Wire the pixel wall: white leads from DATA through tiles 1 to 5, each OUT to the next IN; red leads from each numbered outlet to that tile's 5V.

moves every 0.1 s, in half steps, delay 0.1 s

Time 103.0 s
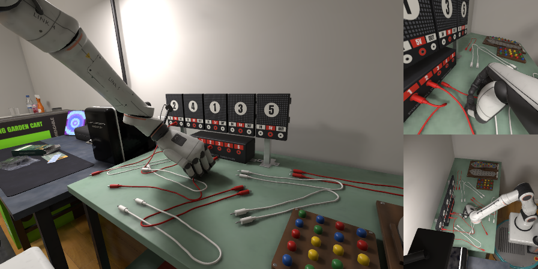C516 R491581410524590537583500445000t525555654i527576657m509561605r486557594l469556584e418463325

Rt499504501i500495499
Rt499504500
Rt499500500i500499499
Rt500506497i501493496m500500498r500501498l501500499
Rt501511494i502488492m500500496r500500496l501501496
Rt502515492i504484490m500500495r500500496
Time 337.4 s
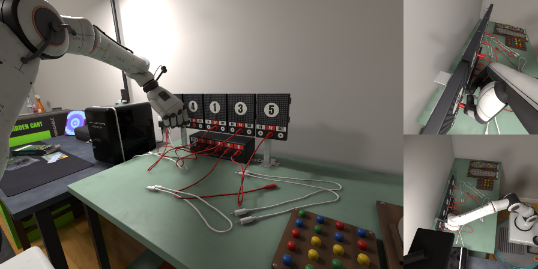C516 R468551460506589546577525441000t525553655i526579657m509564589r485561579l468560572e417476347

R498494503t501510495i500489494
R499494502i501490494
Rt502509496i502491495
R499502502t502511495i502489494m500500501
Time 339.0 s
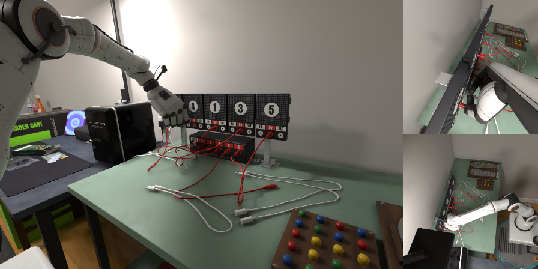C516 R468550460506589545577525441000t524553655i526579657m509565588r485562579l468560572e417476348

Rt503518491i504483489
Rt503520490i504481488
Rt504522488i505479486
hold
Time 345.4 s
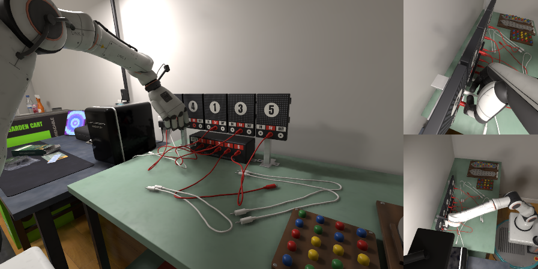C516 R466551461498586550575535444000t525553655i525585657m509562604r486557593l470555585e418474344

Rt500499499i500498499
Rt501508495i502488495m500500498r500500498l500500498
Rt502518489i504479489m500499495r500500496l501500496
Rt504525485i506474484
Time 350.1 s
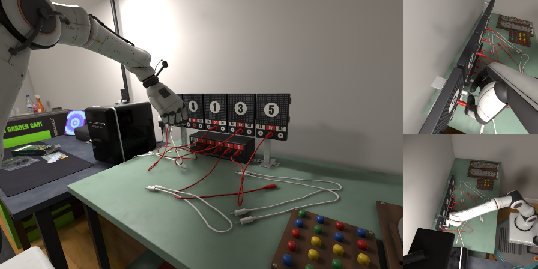C516 R465547459497586551576535444000t522553653i525585656m509564589r487561579l468559572e417471341

R489478419497480483500m500499508r499497509l502496506
R500494407496474478500t501497501m500500509r500497509l501498508
R509508398496468475500m500500503r500499504l501499504
R515522397496466475500t501499500m500500503r500500503l501500503
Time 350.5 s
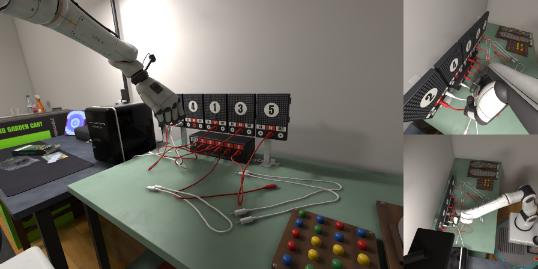C516 R462541444500586550584528453002t523551654i525585656m509563597r486558586l469556577e413462322

R516534398495468477500t501499500m500500503r500500503l501500502
R513544403492470480500l500500503
R515552407492474484500m500500503r500500503
R514558412492476487500m500500503l500500502
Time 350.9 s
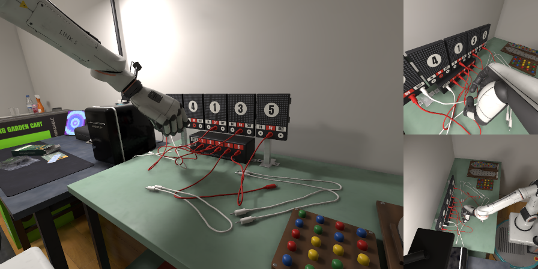C516 R466546422502587549596511476003t524549654i525585656m509562601r486557591l470555582e409457298

R511562419491478489500
R508554434491484491500m499500502
R504538456493490495500
R500524476
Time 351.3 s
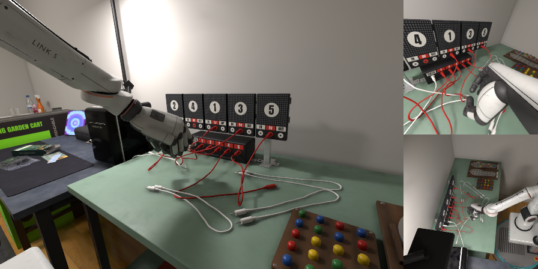C516 R469560402501590544600501495003t524549654i525585656m509562604r486557593l470555584e406458285

R500512493m500500501
R498506499
R499502502498500499500
hold
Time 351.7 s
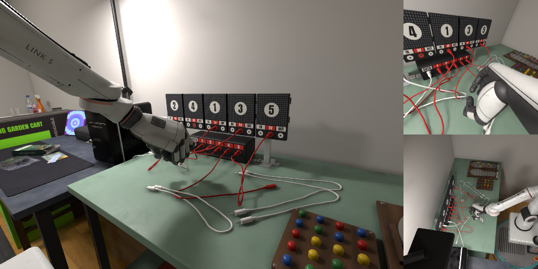C516 R470563399501590543600500497003t524549654i525585656m509562605r486557593l470555584e405458283

hold
R496504502
B499500500
B491502500
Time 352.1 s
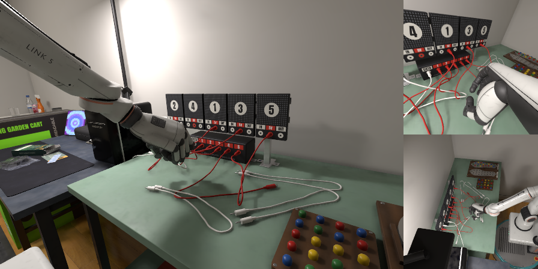C516 R470563399502591542600499498003t524549654i525585656m509562605r486557593l470555584e405458283

B476504500
R494500498500500500500 B460507500
B453508500
B454508500
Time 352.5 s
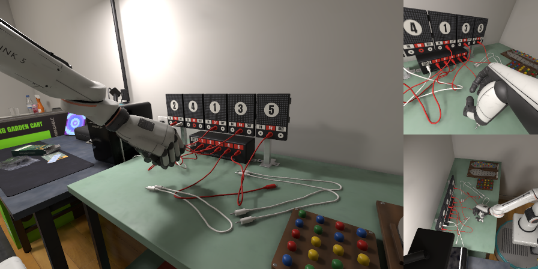C516 R463563392501591542600500498003t524549654i525585656m509562605r486557593l470555584e398458277

B464506500
B480503500
hold
hold
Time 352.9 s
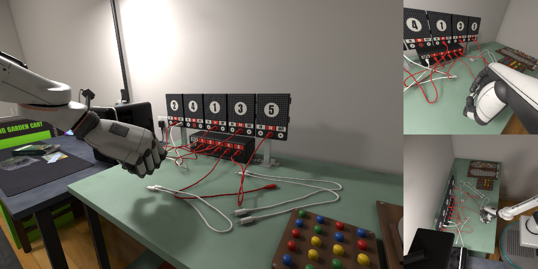C516 R451562380502590543600499498003t524549654i525585656m509562605r486557593l470555584e387458265

hold
hold
R497502500
hold
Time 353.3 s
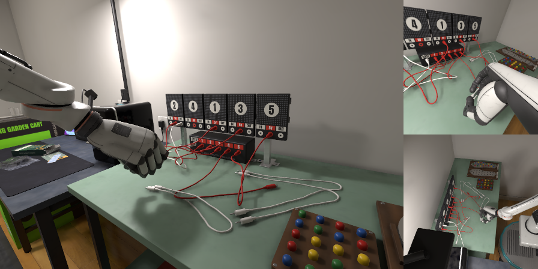C516 R452563381501591542600500498003t524549654i525585656m509562605r486557593l470555584e387458266

hold
R493498513502494497500
R490494527505486493500
R483490547510474490500
R478488565514464488500
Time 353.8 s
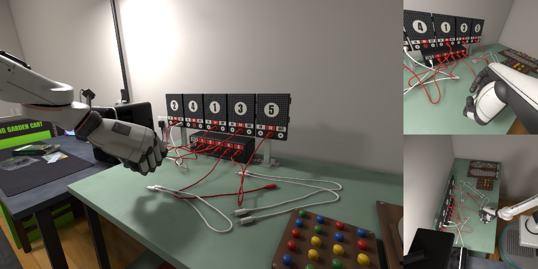C516 R451562384501590544600497503003t524549654i525585656m509562605r486557593l470555584e387458266

R471490578513458489500
R468494586510454493500
R468500590508454496500
R468504590507454497500
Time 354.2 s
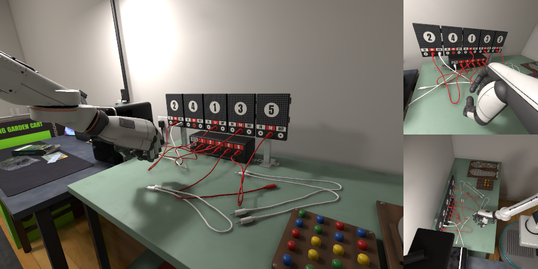C516 R445559400493586550594489532003t524549654i525585656m509562605r486557593l470555584e389457272

R469512588502454501500
R469516588498452503500
R470516594495452504500
R471520592492454501500
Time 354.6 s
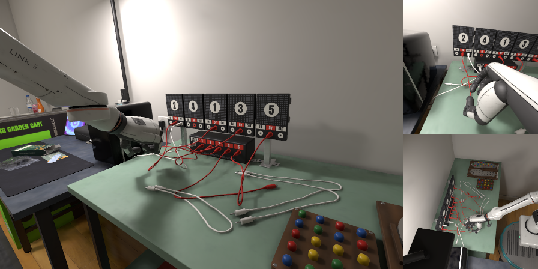C516 R438562417478586546580489559003t524549654i525585656m509562605r486557593l470555584e395458288

R472526588489456502500
R473530579489460502500
R481528558490470500500
R486520537494480501500
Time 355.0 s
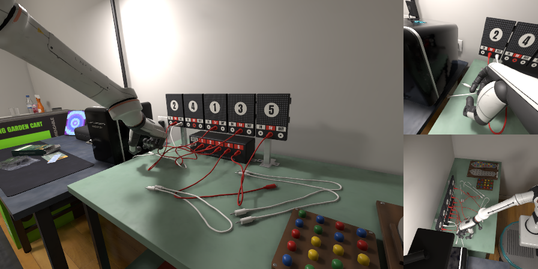C516 R431569435464589528555496583003t524549654i525585656m509562605r486557593l470555584e404464308

R493508517500492500500
R497502508
hold
R497500500500500500500
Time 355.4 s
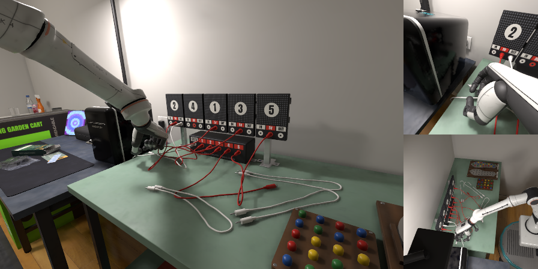C516 R429572441461590519544500590003t524549654i525585656m509562605r486557593l470555584e407468315

hold
hold
R494508505502498501500
R491516509
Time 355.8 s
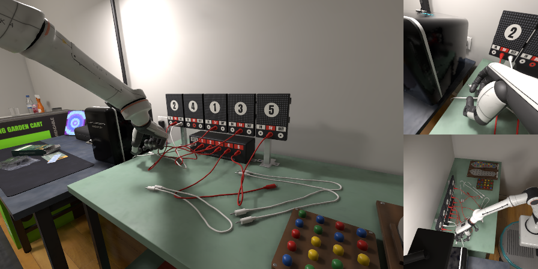C516 R429572441460590519544500590003t524549654i525585656m509562605r486557593l470555584e407468315

R489524512502496504500
R487528511502494504500
R491532509
R495528504502496501500
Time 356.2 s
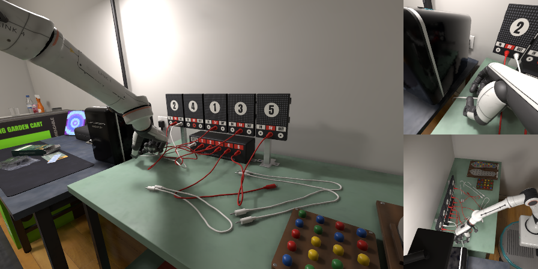C516 R427577443458589519541500591003t524549654i525585656m509562605r486557593l470555584e408470318

R497520500
R498514499
hold
Rl501500501
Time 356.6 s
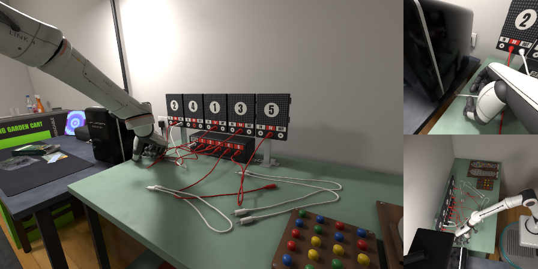C516 R427581443457588519539499592003t524549654i525585656m509562605r486557593l470555584e409471320

hold
Rt499499501
hold
Rt499503501i500496500
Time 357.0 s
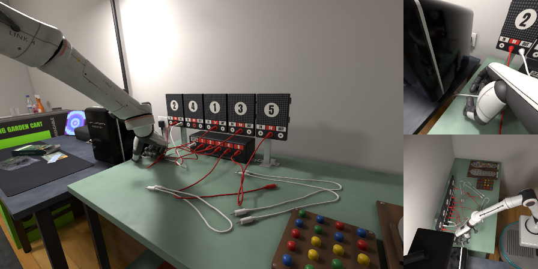C516 R427581443457588519539499592003t525549654i525585656m509562605r486557593l470555585e409471320

Rt499504501i500495500
hold
Rt499503500i500495500
Rt499503500i500495500
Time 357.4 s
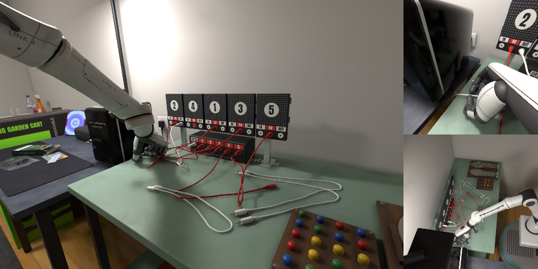C516 R427581443457588519539499592000t525552654i526581657m509562605r486557593l470555585e409471320

Ri501495500
Rt499503501i500495500
Rt499504500i501495499
Ri501494499
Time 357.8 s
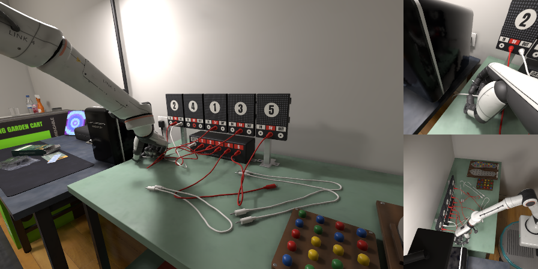C516 R427581443457588519539499592000t525554654i526577657m509562605r486557593l470555585e409471320

Rt499505500
Rt499501499i500498498l500500499
Rt499503499i500497498m500500497r500501497l500501497
Rt499503498m500499495r500500496l500500496
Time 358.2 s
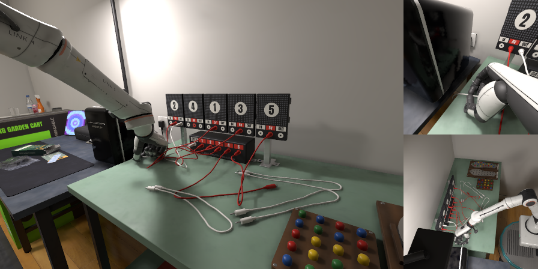C516 R427581443457588519539499592000t525555655i527575658m509562605r486557593l470555585e409471320

Rr500500496l500500496
Rm500500496r499501496l500501497
Rm500501497l500501497
Rm500501497
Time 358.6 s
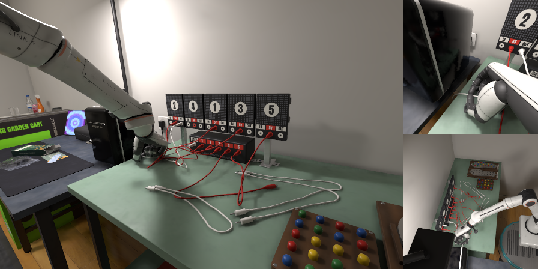C516 R427581443457588519539499592000t525555655i526575657m509561600r486557589l470556580e409471320

Rr500501499
hold
Rm500500499
R497504500r500500499
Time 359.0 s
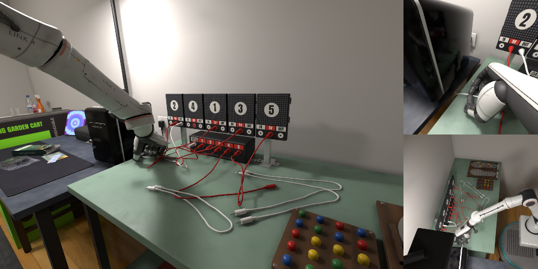C516 R427581443457588519539499592000t525555655i526575657m509562598r486559587l469557578e409471320

R498498499
R496490495
R497480488
R496474478
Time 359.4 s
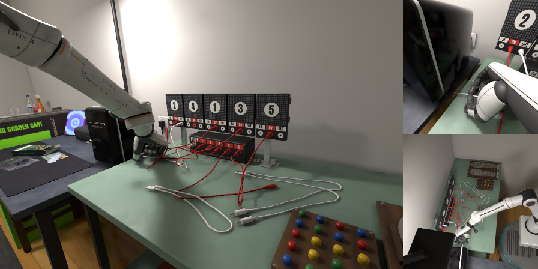C516 R427580443457588519539500592000t525555655i526575657m509562597r486559586l469557578e409471320

R496472465500498500500
R493476455498496499500
R489484453498496499500
R489494450499496502500
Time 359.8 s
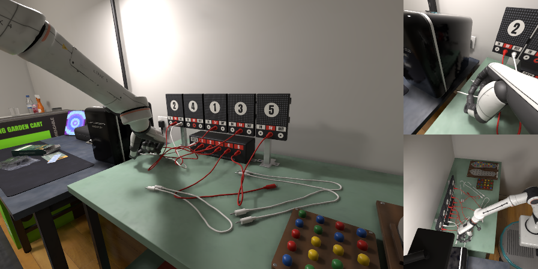C516 R426574436457588519538499592000t525555655i526575657m509562597r486559586l469557578e407467312

R490500449499496502500
R488502447
R484502447498496499500i501496498
R483504448
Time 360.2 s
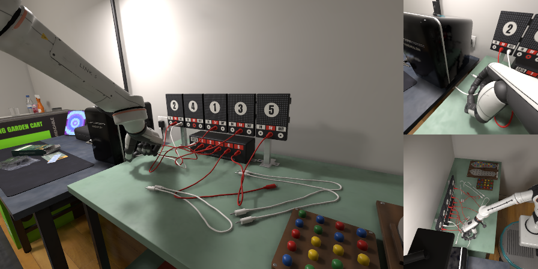C516 R425573426456588518537499593000t524556654i526576658m509562597r486559586l469557578e404463304

R485504460497496500500
R484506471
hold
hold
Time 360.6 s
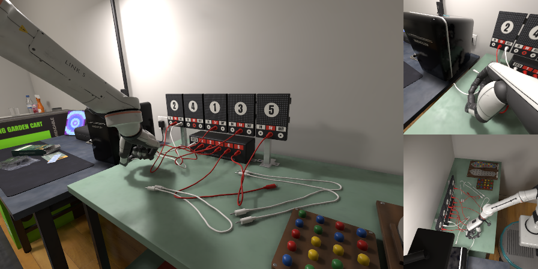C516 R424573416456588517536500593000t524558653i526578658m509562597r486559586l469557578e402461299

hold
hold
R491504496501498498500
hold
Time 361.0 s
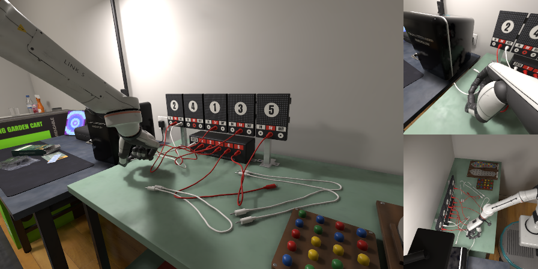C516 R424573416456588517535500594000t524558653i526578658m509562597r486559586l469557578e402461299

hold
hold
hold
hold
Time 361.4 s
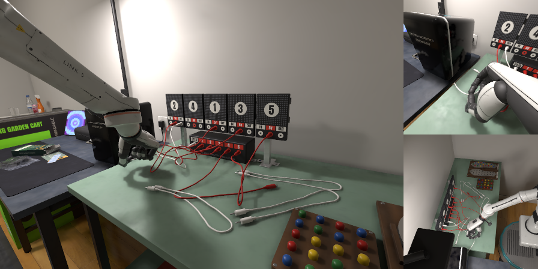C516 R424573416456588517535499594000t524558653i526578658m509562597r486559586l469557578e402461298

hold
hold
hold
hold
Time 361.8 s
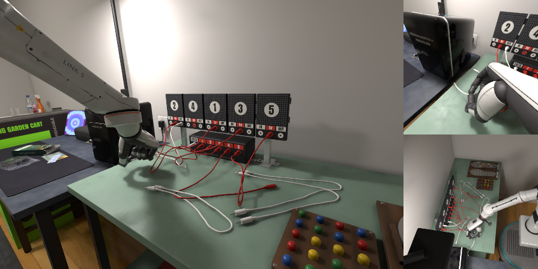C516 R424573416456588517535499594000t524558653i526578658m509562597r486559586l469557578e402461298

hold
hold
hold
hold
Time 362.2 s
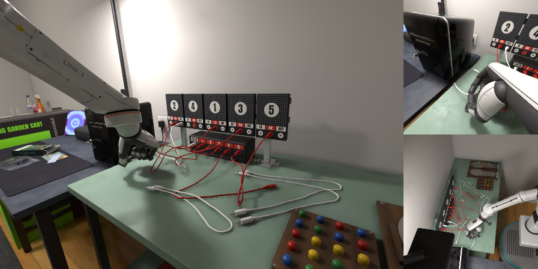C516 R424573416456588517535499594000t524558653i526578658m509562597r486559586l469557578e402461298

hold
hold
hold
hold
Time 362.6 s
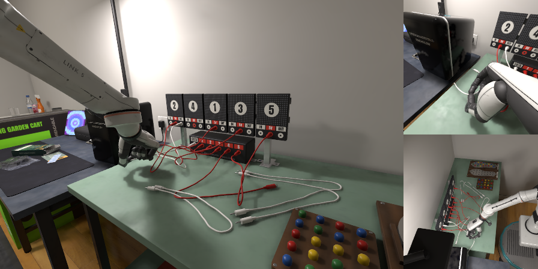C516 R424573416456588517535499594000t524558653i526578658m509562597r486559586l469557578e402461298

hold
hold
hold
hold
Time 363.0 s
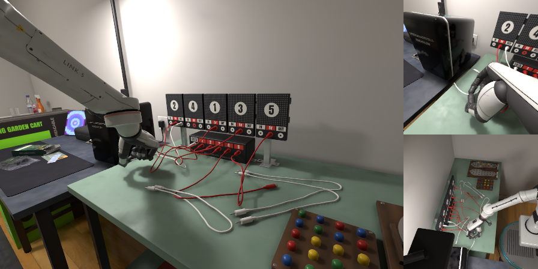C516 R424573416456588517535499594000t524558653i526578658m509562597r486559586l469557578e402461298

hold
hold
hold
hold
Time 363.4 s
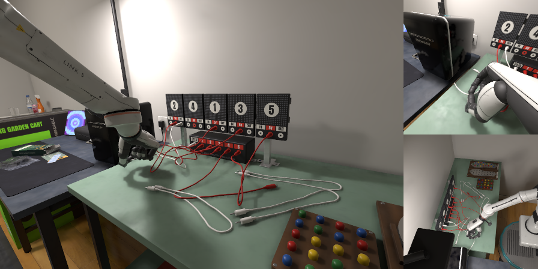C516 R424573416456588517535499594000t524558653i526578658m509562597r486559586l469557578e402461298

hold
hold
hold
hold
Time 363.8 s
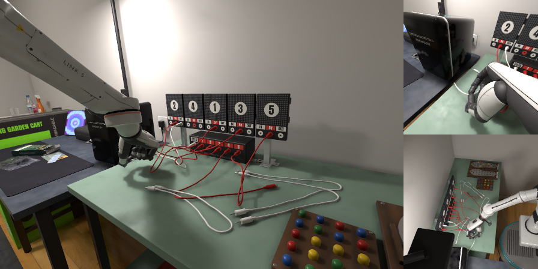C516 R424573416456588517535499594000t524558653i526578658m509562597r486559586l469557578e402461298

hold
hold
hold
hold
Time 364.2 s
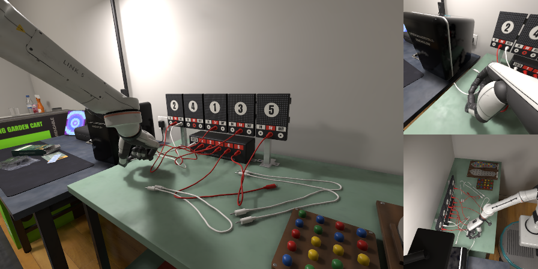C516 R424573416456588517535499594000t524558653i526578658m509562597r486559586l469557578e402461298

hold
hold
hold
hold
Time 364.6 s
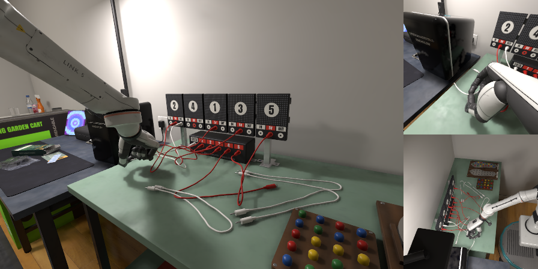C516 R424573416456588517535499594000t524558653i526578658m509562597r486559586l469557578e402461298

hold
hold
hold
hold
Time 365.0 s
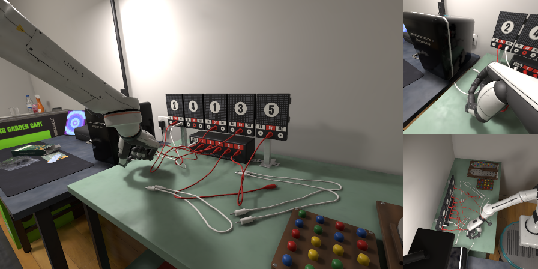C516 R424573416456588517535499594000t524558653i526578658m509562597r486559586l469557578e402461298

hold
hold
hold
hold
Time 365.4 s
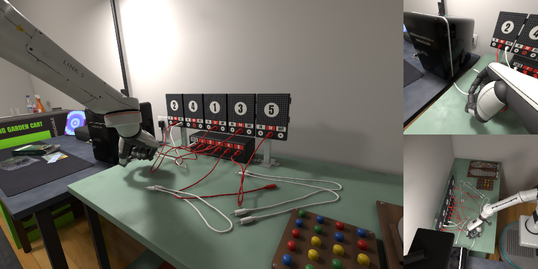C516 R424573416456588517535499594000t524558653i526578658m509562597r486559586l469557578e402461298

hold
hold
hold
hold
